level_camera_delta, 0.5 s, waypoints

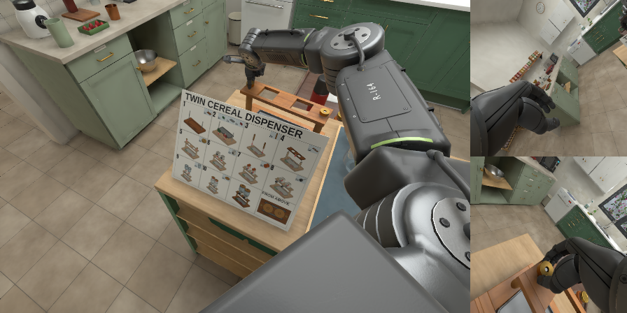R 57 455 692, 0 100 -1, 18 1 98, 22, tips 13 22 104, 20 57 105, 5 57 105, -9 36 47, -18 35 42. L -556 180 184, -10 93 36, 1 36 -93, 16, tips 13 -25 105, 20 -53 105, 5 -54 106, -8 -34 55, -18 -33 50. Base. Head -33 52. Camera 636, 0 79 61, 100 0 0

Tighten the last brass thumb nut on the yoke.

R499499500501544500485t504535483i498481493m499483492r500500500l501499501 L499500499500500500501t500500500i500500500m500500500r500500500l500500500 B500500500
